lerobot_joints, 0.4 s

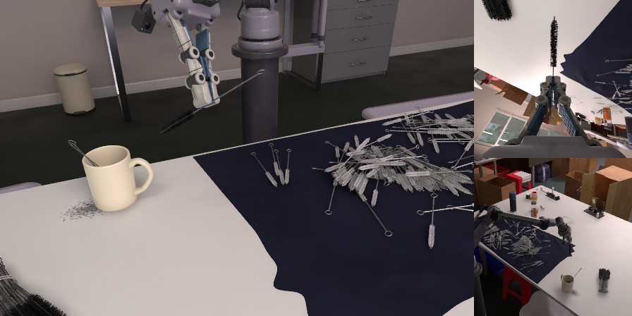R joints 36 39 108 20 65 107, 585 -335 995, 53 0 -85, -45 84 -28, 0. Camera 1014 -448 1150, -82 29 -50, 35 94 -3
{"j1.pos": 36.1, "j2.pos": 38.5, "j3.pos": 107.9, "j4.pos": 20.3, "j5.pos": 64.6, "j6.pos": 106.8, "grip.pos": 0}

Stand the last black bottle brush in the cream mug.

{"j1.pos": 42.9, "j2.pos": 34.6, "j3.pos": 111.5, "j4.pos": 28.2, "j5.pos": 59.1, "j6.pos": 112.5, "grip.pos": 0}
